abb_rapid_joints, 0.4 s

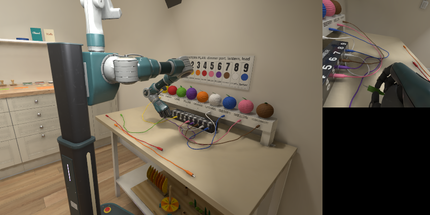R joints 93 23 -125 102 -93 107 37, 446 -186 59, 27 -37 -89, -64 -76 13, 1, tips 18 35 106, 19 57 108, 6 45 64, -10 43 56, -22 42 51. Torso joints 706. Base. Camera -493 -642 442, 84 47 -29, 49 -87 2
MoveAbsJ [93.1,22.8,-125.1,102.1,-92.9,107.1,37.2], vmax, fine, tool0;
g_MoveTo 0.6;
Set_thumb [18.0,35.2,105.9];
Set_index [18.8,56.8,107.5];
Set_middle [6.4,44.7,63.8];
Set_ring [-10.5,43.0,56.1];
Set_little [-21.8,41.6,51.1];
Set_torso [705.6];
Set_base [0.0,0.0,0.0];

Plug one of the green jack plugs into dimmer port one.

MoveAbsJ [90.5,12.0,-126.8,88.8,-101.9,104.2,21.0], vmax, fine, tool0;
g_MoveTo 0.0;
Set_thumb [19.3,43.7,102.0];
Set_index [20.0,49.0,102.9];
Set_middle [6.5,44.4,63.4];
Set_ring [-10.7,43.3,56.0];
Set_little [-21.1,40.7,51.8];
